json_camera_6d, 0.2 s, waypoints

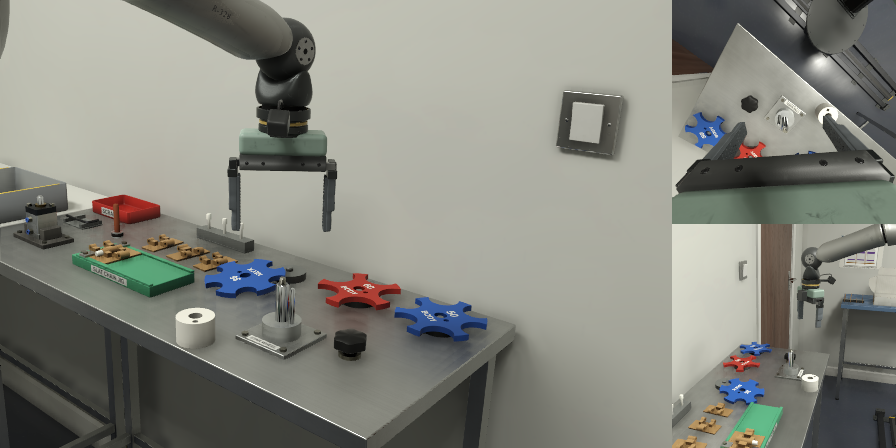R -73 -4 899, -4 96 28, -99 -1 -10, 110. Base. Camera 465, 4 -96 -29
{"arm": {"position": [-0.073, -0.004, 0.899], "rotation": [0.094, 0.287, -0.953, -0.995, -0.011, -0.102], "gripper": 0.110}, "base": [0.000, 0.000, 0.000]}

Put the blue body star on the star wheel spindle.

{"arm": {"position": [-0.076, 0.025, 0.940], "rotation": [0.372, 0.279, -0.885, -0.927, 0.070, -0.368], "gripper": 0.110}, "base": [0.000, 0.000, 0.000]}
